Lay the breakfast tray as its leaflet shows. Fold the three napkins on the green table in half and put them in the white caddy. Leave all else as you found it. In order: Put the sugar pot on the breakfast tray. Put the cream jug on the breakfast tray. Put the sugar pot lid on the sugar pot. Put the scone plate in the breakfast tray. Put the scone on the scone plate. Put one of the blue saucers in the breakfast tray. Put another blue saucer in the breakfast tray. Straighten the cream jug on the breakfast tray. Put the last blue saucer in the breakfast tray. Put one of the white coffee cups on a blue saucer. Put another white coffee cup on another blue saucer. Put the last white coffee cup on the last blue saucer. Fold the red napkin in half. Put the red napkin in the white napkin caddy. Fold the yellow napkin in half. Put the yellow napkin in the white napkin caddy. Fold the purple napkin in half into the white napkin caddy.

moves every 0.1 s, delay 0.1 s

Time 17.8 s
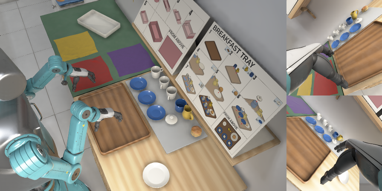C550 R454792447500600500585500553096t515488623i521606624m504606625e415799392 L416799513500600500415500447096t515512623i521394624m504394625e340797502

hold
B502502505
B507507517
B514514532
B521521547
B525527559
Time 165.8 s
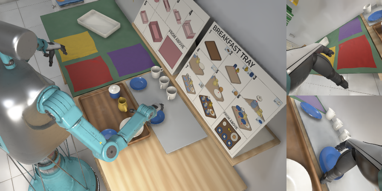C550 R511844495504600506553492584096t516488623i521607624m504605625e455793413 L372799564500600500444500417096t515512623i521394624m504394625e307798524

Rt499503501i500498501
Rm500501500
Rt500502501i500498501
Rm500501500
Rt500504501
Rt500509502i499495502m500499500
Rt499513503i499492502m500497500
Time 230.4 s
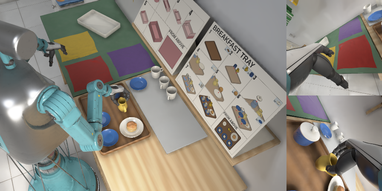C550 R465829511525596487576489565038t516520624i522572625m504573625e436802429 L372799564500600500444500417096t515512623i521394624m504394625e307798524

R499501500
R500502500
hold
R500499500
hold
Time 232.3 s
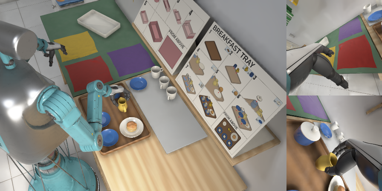C550 R465830511525596487576489565054t516512624i522581626m504581626e435802429 L372799564500600500444500417096t515512623i521394624m504394625e307798524

hold
hold
hold
Rt499500500
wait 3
R500498500
R500496501
R500492501
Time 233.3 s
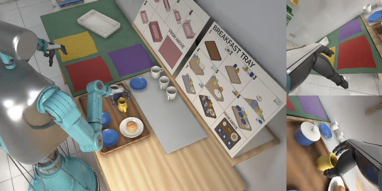C550 R464830511525596487576489565066t515506624i522587626m504587626e435802429 L372799564500600500444500417096t515512623i521394624m504394625e307798524

R500489501
R499486500500499501500
R499483498501498503500
R499480495502496505500
R499477492503494507500
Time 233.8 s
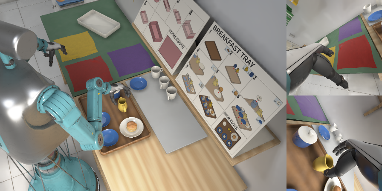C550 R464824511523597488575490566066t515506624i522587626m504587626e436802430 L372799564500600500444500417096t515512623i521394624m504394625e307798524

R499476490504492509500
R499475489504492510500
R500476489504491511500
R500478490503491510500
R500483491502493508500
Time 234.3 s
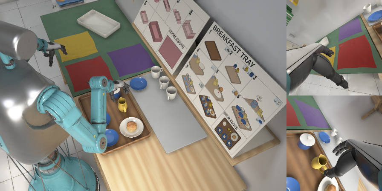C550 R463811506509600497566497575066t515506624i522587626m504587626e441801426 L372799564500600500444500417096t515512623i521394624m504394625e307798524

R499489494501496505500
R499494497501498503500
hold
hold
hold
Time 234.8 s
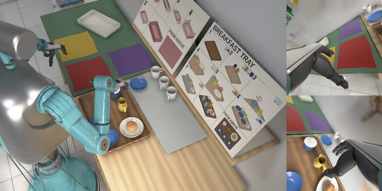C550 R463806503500600500561500580066t515506624i522587626m504587626e443800425 L372799564500600500444500417096t515512623i521394624m504394625e307798524

B500500499
B500501494
B500502486
B500504477
B500505469
B500506461
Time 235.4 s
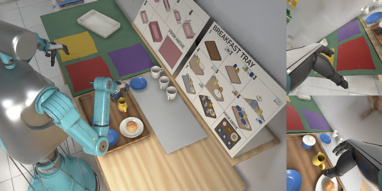C550 R464806501500600500563500578066t515506624i522587626m504587626e441800423 L375799564500600500441500419096t515512623i521394624m504394625e309798526

B501507453
B501509445
B501510439
B501510434
B501511429
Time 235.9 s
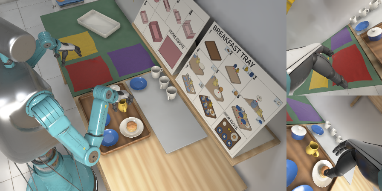C550 R468806482500600500577500564066t515506624i522587626m504587626e432800410 L394799562500600500427500432096t515512623i521394624m504394625e322798537

R501500500 B501512425
B501512422
B501512420
B501513418
B501513418
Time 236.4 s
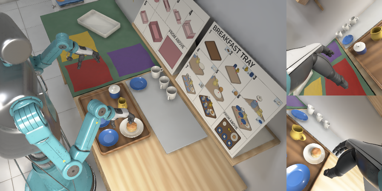C550 R469806454500600500592500539066t515506624i522587626m504587626e414800396 L420799552500600500410500456096t515512623i521394624m504394625e344798548

B501513419
B501512421
B501512423
B501511427
B501511431
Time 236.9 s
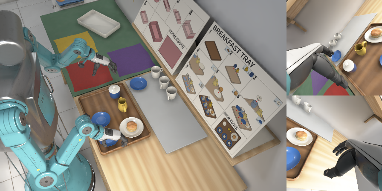C550 R461806425500600500600500510066t515506624i522587626m504587626e390800387 L443799533500600500401500485096t515512623i521394624m504394625e370798553

B501510436
B501509442
B500508450
B500507457
B500505465
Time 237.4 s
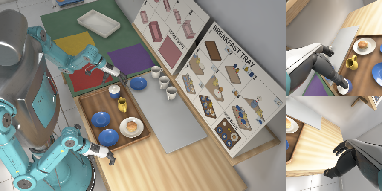C550 R449806406500600500599500487066t515506624i522587626m504587626e371800385 L457799515500600500400500508096t515512623i521394624m504394625e390798551

B501504473
B500503481
B500502490
hold
hold
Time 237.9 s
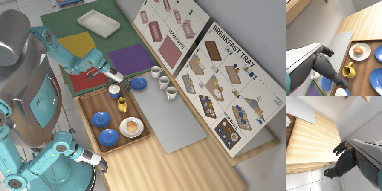C550 R443806399500600500597500477066t515506624i522587626m504587626e364800385 L461799507500600500401500517096t515512623i521394624m504394625e397798549

hold
hold
hold
L501502504500501500500t500495501i500505501m500506500
L503504510500502500500t500489501i500511501m500511500
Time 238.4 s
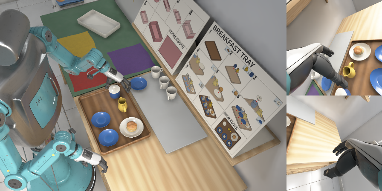C550 R443806399500600500597500477066t515506624i522587626m504587626e364800385 L461799507500600500401500517096t515512623i521395624m504394625e397798549

L506507519500504500500t500489501i500512501m500512500
L508510526500506500500t500487500i500512500m500512500
L510514534500508500500t500488500i500511500m500512500
L511516539500509500500t500488500i500511500m500512500
L511516540500509500500t500487500i500511500m500512500
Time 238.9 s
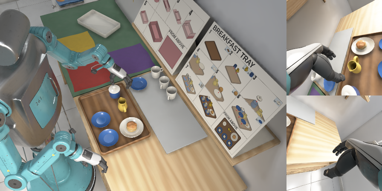C550 R443806399500600500597500477066t515506624i522587626m504587626e364800385 L465804520500600500404500527065t515493624i521414626m504413625e392796558

L511516539500509500500t500489500i500511500m500512500
L511518536500508500500t500490500i500512500m500512500
L511519534500508499500t500491500i500511500m500511500
L510519531500507499500t500491500i500506500m500505500
L509519530500506500500t500497500i500504500m500504500
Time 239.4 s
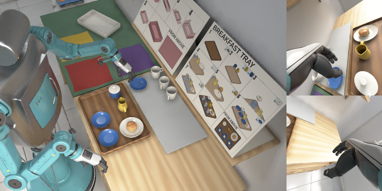C550 R443806399500600500597500477066t515506624i522587626m504587626e364800385 L470812537500600500409500541034t515479625i521430626m504430625e386791570

L509519529500506500500t500497500
L509520528500506500500t500495499i500505499m500503499e501496505
L509520527500506500500t500498500i500501500m500501500
L509520525500505500500
L508520522501505499500i500498500
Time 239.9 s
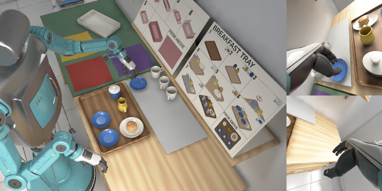C550 R443806399500600500597500477066t515506624i522587626m504587626e364800385 L475822552500600499414500551022t515472624i521436625m504434625e386788574

L506520518501504499500
L504520513500503499500
L503520509
L502518505
L501516504500500499500
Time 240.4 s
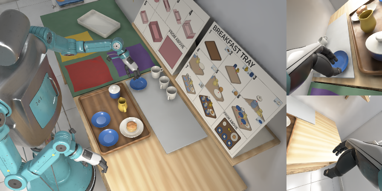C550 R443806399500600500597500477066t515506624i522587626m504587626e364800385 L478833561501600499417501556024t515473625i521434625m504434625e388787575

L500513502
L500512501
L500510500
L500507500
L500505500
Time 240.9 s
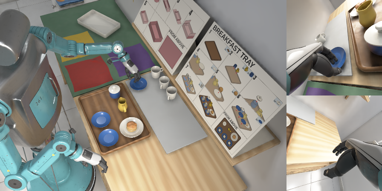C550 R443806399500600500597500477066t515506624i522587626m504587626e364800385 L478840562502600499417502556024t515473625i521434625m504434625e388788573

L500503500
hold
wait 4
L500501500500501500500
L499501501
L499501501
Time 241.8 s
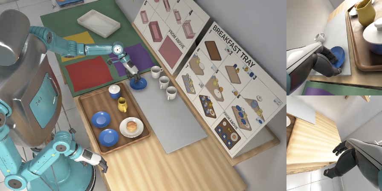C550 R443806399500600500597500477066t515506624i522587626m504587626e364800385 L478841562502600499418502557024t515473625i521434625m504434625e388788572

L499502501
L499502501
hold
L500502500
hold
L500503500
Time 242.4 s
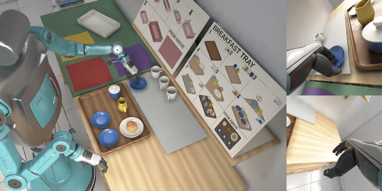C550 R443806399500600500597500477066t515506624i522587626m504587626e364800385 L477842562502600499418502557024t515473625i521434625m504434625e388788573

Lm500499500
L500500500
hold
Li500499501
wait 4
L499501501i500499500
L499501501499500501500
L498501501
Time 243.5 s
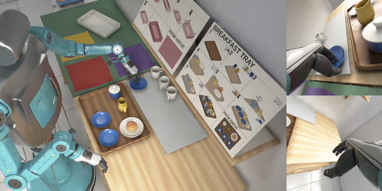C550 R443806399500600500597500477066t515506624i522587626m504587626e364800385 L477842562502600499418502557024t515473625i521433626m504433625e388788573

L498501501
L496501502
L496501503i500501499
L495501504
L495501504
